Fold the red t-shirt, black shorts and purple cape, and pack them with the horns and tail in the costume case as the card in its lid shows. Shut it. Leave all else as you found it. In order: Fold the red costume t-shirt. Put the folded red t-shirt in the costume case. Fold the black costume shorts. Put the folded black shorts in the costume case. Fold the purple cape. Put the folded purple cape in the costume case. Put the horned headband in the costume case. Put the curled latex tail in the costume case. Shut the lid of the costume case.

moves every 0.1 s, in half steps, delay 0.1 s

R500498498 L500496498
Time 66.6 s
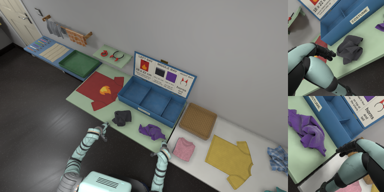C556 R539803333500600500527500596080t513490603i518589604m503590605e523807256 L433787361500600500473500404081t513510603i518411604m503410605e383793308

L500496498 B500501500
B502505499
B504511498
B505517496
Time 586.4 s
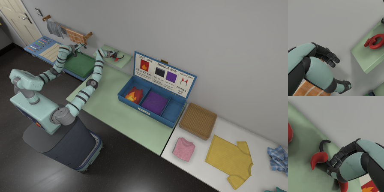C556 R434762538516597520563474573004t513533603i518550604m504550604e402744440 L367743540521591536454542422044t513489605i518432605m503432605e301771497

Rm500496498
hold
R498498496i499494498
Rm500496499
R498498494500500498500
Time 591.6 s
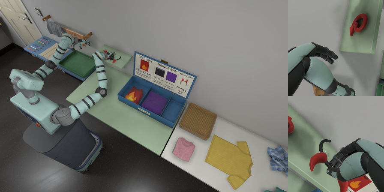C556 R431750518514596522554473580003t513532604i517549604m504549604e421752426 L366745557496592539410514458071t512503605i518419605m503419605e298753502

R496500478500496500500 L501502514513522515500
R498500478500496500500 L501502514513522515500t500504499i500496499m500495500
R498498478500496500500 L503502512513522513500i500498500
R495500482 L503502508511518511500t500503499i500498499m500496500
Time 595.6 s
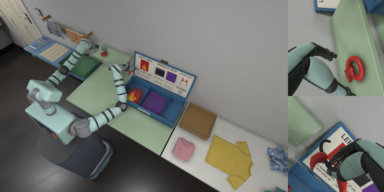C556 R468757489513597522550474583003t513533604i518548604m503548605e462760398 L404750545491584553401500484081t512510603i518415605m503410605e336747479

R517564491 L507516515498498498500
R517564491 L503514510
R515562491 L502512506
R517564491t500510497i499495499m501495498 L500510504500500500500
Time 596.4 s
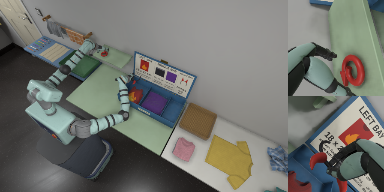C556 R476787486514597522550474583003t513533604i518549605m503548605e464776387 L407757551491586551402500483081t512510603i518415605m503410605e341742477

R517562487 L496510498
R517562487 L496510496
R515560487t499505498i499499499m501496498 L496508496
R511548489 L496506496
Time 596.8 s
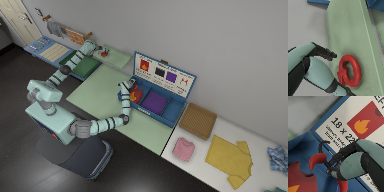C556 R481803484514597522550474583003t513532604i518548605m503548605e464783382 L408759551491586551402500483081t512510603i518415605m503410605e341743477

R509532491 L496504496
R502514494
R498502498 L494498496
hold
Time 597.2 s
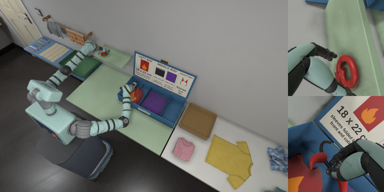C556 R483811482514597522550474583004t513532604i517549605m504548605e463786379 L408761552491585551402500483081t512510603i518415605m503410605e341744477

L494498496
hold
hold
R498496498 L496500496
L496504494
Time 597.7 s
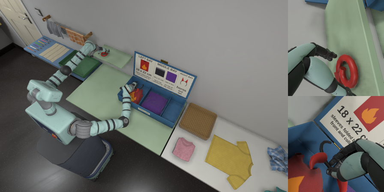C556 R483811482514597522550474583004t513532604i517549605m504548605e463786379 L408761552491586551402500483081t512510603i518415605m503410605e341745477

L496506494
L494506496
L494504496498500500500
L496504494
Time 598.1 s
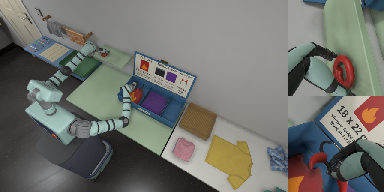C556 R483811482514597522550474583004t513532604i517549605m504548605e463786379 L408763551491586551402500483081t512510603i518415605m503410605e340747477

hold
Li500496499
Li500495498
Li500495498
Lt500499501i500497499m500502500
hold
L496498498t500495501i500501500m500503500
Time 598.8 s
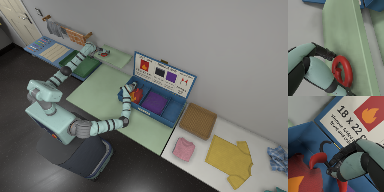C556 R483811482514597522550474583004t513532604i517549605m504548605e463786379 L408763551491586550402500483081t512511603i517413605m503410605e340747477

L496498498502502500500t500497501m501500500
Lt500493502i500506502m500502500
Lt500490502i500508502m500504500
Lt500488502i500510502m500505500
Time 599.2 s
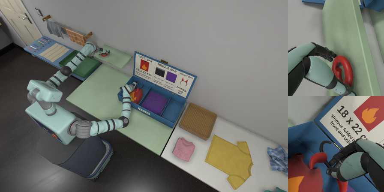C556 R483811482514597522550474583004t513532604i517549605m504548605e463786379 L408763551491586551401500484080t512506605i517413605m503412605e340747477

Lt500493501i500507501
Lt500493501i501507501m500504501
hold
Li501508501m500502500
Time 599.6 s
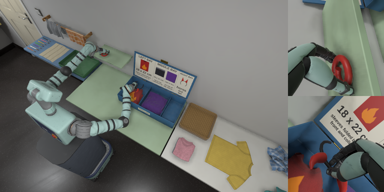C556 R483811482514597522550474583004t513532604i517549605m504548605e463786379 L408763551492586551401500483066t512497606i517419606m503418606e340747477

Lt501495500
hold
Lt500494500m500501500
Lm500502500
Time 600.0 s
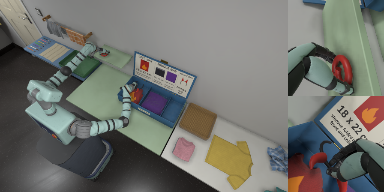C556 R483811482514597522550474583004t513532604i517549605m504548605e463786379 L408763551492586551401501483065t513497606i517419606m503419606e340747477

Li500508501
Lt500494500
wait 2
Li501508500m500502500
Lt500493500
Li501509501
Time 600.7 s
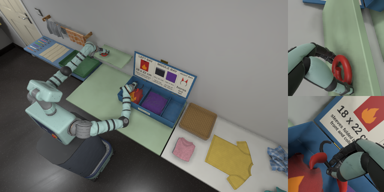C556 R483811482514597522550474583004t513532604i517549605m504548605e463786379 L408763551492586551401501484064t513496606i517420605m503420605e340747477

Lt500492500i501509501m500503500
hold
hold
L494496498
L494492498
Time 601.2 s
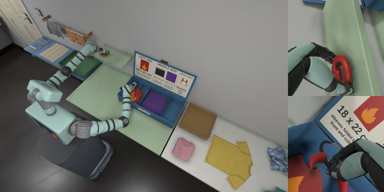C556 R483811482514597522550474583004t513532604i517549605m504548605e463786379 L408763551492586551401500483063t513496606i517420606m503420605e340747477

L494488496
L494482494500498502500
L495480492
L495482490t501491500i499508500
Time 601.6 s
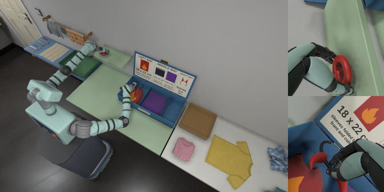C556 R483811482514597522550474583004t513532604i517549605m504548605e463786379 L408761551490586551402499483063t513497605i518421606m503421605e341745477

L493482489
L493482491
L491486489t500489500m500502500
L491486487
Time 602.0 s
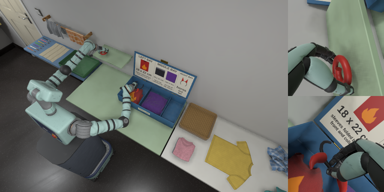C556 R483811482514597522550474583004t513532604i517549605m504548605e463786379 L407758550490586551402499483063t513497605i518422605m503421605e340744477

L493488489
L493490491
L495494492
hold
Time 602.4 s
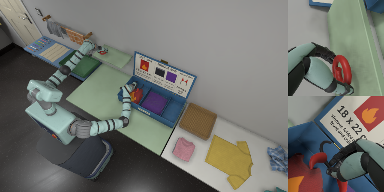C556 R483811482514597522550474583004t513532604i517549605m504548605e463786379 L406756548490586551402499483062t513496605i518422605m503421605e339745478

Li499509501m501503500
hold
L494496496
Rt500506499i500497499m500497499 L489492485
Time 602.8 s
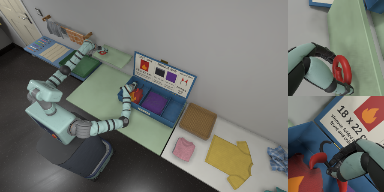C556 R483811482514597522550474583004t513532604i517549605m504548605e463786379 L406756548490586551402499483062t513496605i517422606m504422605e339746478

L482490471500502498500
L473490456
L464490447498504498500
L462492445498504500500
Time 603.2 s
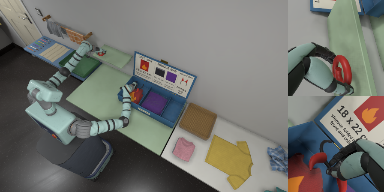C556 R483811482514597522550474583004t513532605i517549605m503548605e463786379 L403754541492586551401500484062t513496605i517422606m504422605e335753480

L464496443500506500500
L462504441498506500500
L460512439496508500500
L462520443496510500500
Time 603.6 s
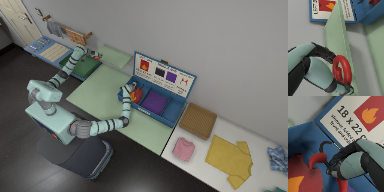C556 R483811482514597522550474583003t513532605i517549604m503548605e463786379 L395755529495586551401501489062t513496605i517422606m504422605e327763482

L466528451496510502500
L477536464496510502500
L486542477498510502500
L489550485500510500500
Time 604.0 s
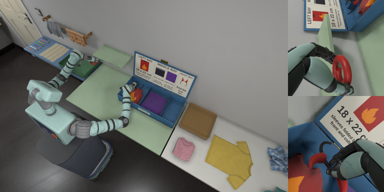C556 R483811482514597522550474583003t513532605i517549604m503548605e463786379 L389764519499587550400500497062t513496605i517422606m504422605e318775481

L493560489500510500500t501489500
L495566492498508500500
L494566494498508500500
L496564496500510500500
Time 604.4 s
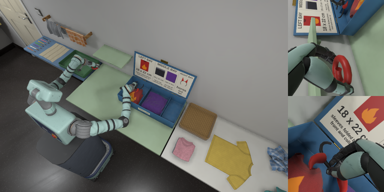C556 R483811482514597522550474583003t513532605i517549604m503548605e463786379 L388778518503587550400501504062t513496605i517422606m504422605e313786477

L496562498500510500500
L498560500500508500500
L500560500500508500500e496536478
L500560500500508500500e496534476
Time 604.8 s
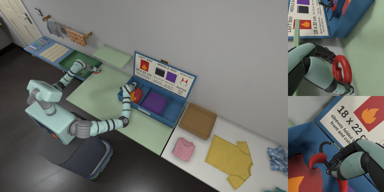C556 R483811482514597522550474583003t513532605i517549604m503548605e463786379 L388793518506587549401501511062t513496605i517422606m504422605e310794472

L500558502500508500500e494528479
L500546502500506500500
L500534500500504500500
L498516500
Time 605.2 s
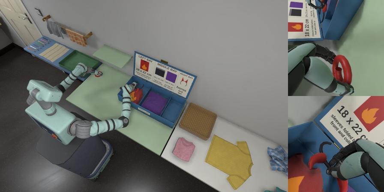C556 R483811482514597522550474583003t513532605i517548604m503548605e463786379 L389804519508587549401501516062t513496605i517422606m504422605e309799469

hold
L498496498
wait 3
L500496498
L500496500
L500496500
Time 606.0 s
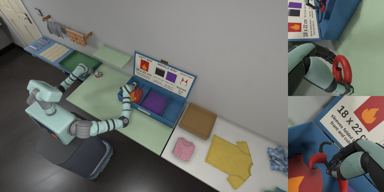C556 R483811482514597522550474583003t513532605i517548604m503548605e463786379 L389805519508587549401501516062t513496605i517422606m504422605e309799469

hold
hold
hold
B500495500
B500486500
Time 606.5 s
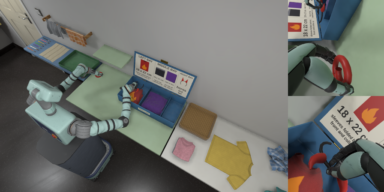C556 R483811482514597522550474583003t513532605i517548604m503548605e463786379 L389805519508587549401501516062t513496605i517422606m504422605e309799469

B500477500
B499468499
B499460499
B499453499
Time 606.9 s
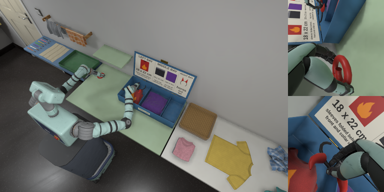C556 R491811478514597522550474583003t513532605i517548604m503548605e471786374 L397805514509587549401501516062t513496605i517422606m504422605e317799464

B499446499
B500441499
B500437499
B499434499
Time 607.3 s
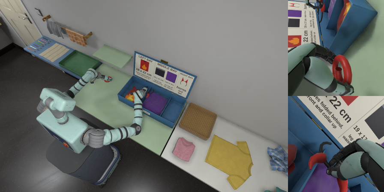C556 R511811465514596522550474583003t513532605i517548604m503548605e491786362 L417805501509587549401501516062t513496605i517422606m504422605e337799451

B499432499
B499432499
B499434499
B499437499
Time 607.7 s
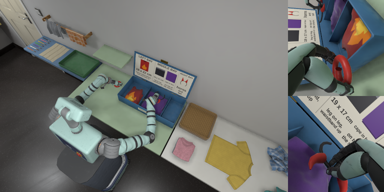C556 R537811448514597522550474582003t513532605i517548604m503548605e516786345 L443805485509587549401501517062t513496605i517422606m504422605e363799436

Rt500507497i500498500m500496498 B499441499
B499446499
B499453499
B499460499
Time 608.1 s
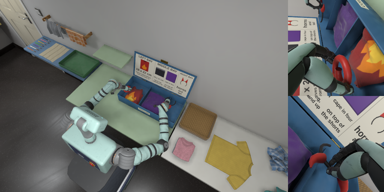C556 R563811432514597522550474582003t513533604i518549605m503548605e543786328 L469805469509587549401500517062t513496605i517422606m504422605e390799419

B500468499
Rt499505499i500497499 B500476500
B500486500
hold
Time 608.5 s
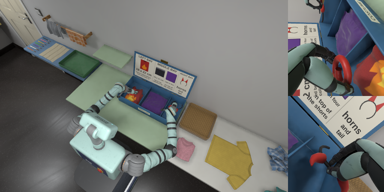C556 R573811425514597522551474582003t513533604i518549605m503548605e551786323 L480805463509587549401500517062t513496605i517422606m504422605e398799414

hold
Rt500505498i500497499
Rt501504498i500497499m500499500
Rt500498501i500500501m500500501
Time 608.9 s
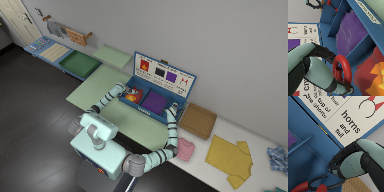C556 R573811425514597522550474582000t513537603i518546604m503545604e552786322 L479805463509587549401501517062t513496605i517422606m504422605e399799413

Rt500499502i500498501m500498502 L502496496
R498496498m500497501
Ri500495500
Rt501504499i500497499m500498499
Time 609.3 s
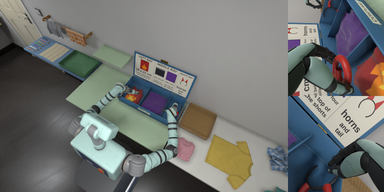C556 R574811425514597522551474582000t512535605i518546605m503543606e552786322 L480805462509587549401500517062t513496605i517422606m504422605e399799413

Rt501509497i499494498m500497499
Rt501511496i499493497m500496498
Rt501512495i499492497
Rt502510496i500493497
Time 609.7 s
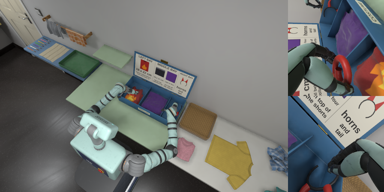C556 R573811425514597522551474582000t512537604i517544605m503541605e552786322 L480805463509587549401501517062t513496605i517422606m504422605e399799413

Rt502510496
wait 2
Rt501510496
hold
Rt501509496
Ri499494498
R498498502498500498500t500503498i500498499m501499499
R495500512496502494500t500501499i500499500m501499500
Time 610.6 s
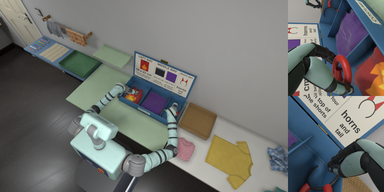C556 R574811425515597522550474582000t512538604i519544605m503541605e552786323 L480805462509587549401501517062t513496605i517422606m504422605e399799413

R494504522493504489500
R494508532489504485500
R494514532487504485500
R498518524489504485500
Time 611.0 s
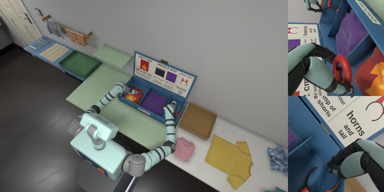C556 R573814431524596513550476583000t512536604i519544606m504541605e548785332 L480805463509587549401501517062t513496605i517422606m504422605e399799413

R503522514491504485500
R508526505493504487500
R510530501495502490500i499498499
R512536499495502490500
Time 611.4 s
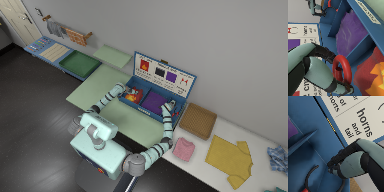C556 R575819433533594508550476583000t512536604i519544606m504541605e545785336 L480805463509587549401501517062t513496605i517422606m504422605e399799413

R512538497497502492500
R512534495
R512532495
R515530493500500500500
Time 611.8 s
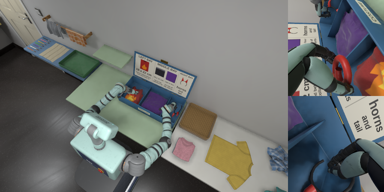C556 R578828433537593505550476583000t512536604i518544605m504541605e542786337 L480805463509587549401501517062t513496605i517422606m504422605e399799413

R515526491i500498499
R513520491
R509512493
Rt500504499
